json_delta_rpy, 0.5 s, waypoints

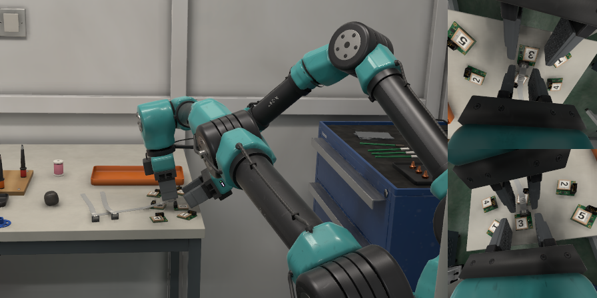R 726 -178 32, 55 64 -54, 75 -66 -1, 44. L 764 -142 40, -13 -14 -98, -76 65 1, 27. Camera -439 1004 606, 64 -72 -26, -74 -67 3

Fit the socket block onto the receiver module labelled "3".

{"right": {"position": {"x": -25.7, "y": -34.1, "z": 31.6}}, "left": {"position": {"x": 0.6, "y": 0.2, "z": 26.7}, "rotation": {"roll": -0.2, "pitch": -0.5, "yaw": 0.0}}}
